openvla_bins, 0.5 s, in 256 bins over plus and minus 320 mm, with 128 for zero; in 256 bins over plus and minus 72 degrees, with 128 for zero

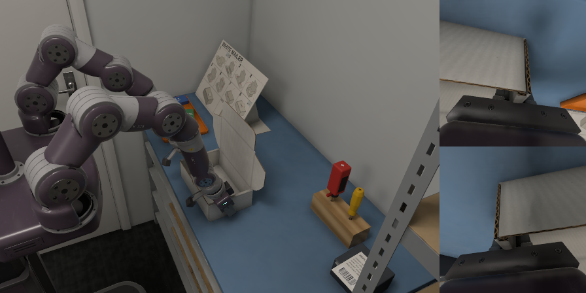R 32 210 1233, 35 59 72, -46 -56 69, 17. L -79 77 1398, 35 60 72, -46 -56 69, 17. Base. Camera 956, 1 -78 -63

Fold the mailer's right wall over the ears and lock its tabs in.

129 122 124 129 127 128 89 129 123 124 127 126 130 80 128 128 128
